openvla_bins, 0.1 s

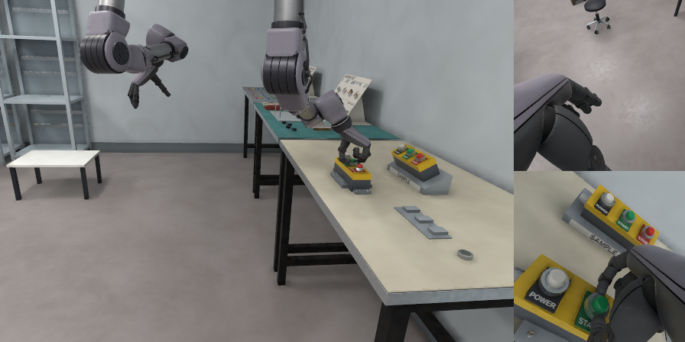R 317 -21 1136, -5 94 34, 100 3 6, 12, tips 14 28 108, 23 65 109, 5 44 67, -11 40 59, -27 38 54. L -382 -266 1258, 19 76 63, 96 -27 4, 96, tips 15 12 123, 26 -105 124, 5 -106 125, -16 -106 122, -40 -102 103. Base. Camera 1211, 4 -94 -34

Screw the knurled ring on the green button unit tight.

128 128 128 128 155 138 0 128 128 128 128 128 128 128 128 127 128 128 128 128 128 127 128 128 128 128 128 128 255 128 128 128 128 128 128 128 128 128 128 128 128 128 128 128 128 128 128
